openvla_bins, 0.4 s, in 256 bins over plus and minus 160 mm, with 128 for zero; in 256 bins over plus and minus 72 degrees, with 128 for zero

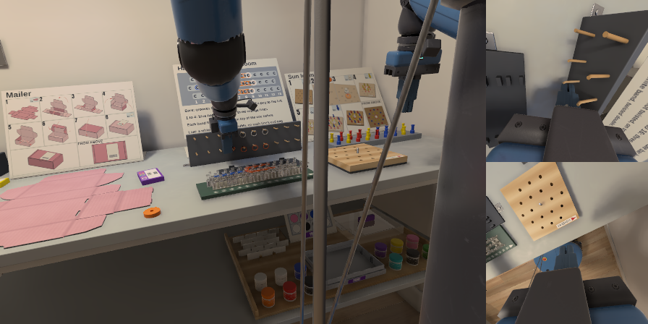R 380 -131 638, 8 91 42, 100 -7 -4, 2. L -50 -43 862, 1 75 66, -29 -63 72, 2. Base. Camera 250, -8 -96 -28

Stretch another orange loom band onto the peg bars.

128 128 128 128 128 128 16 128 127 128 128 128 128 16 128 128 128
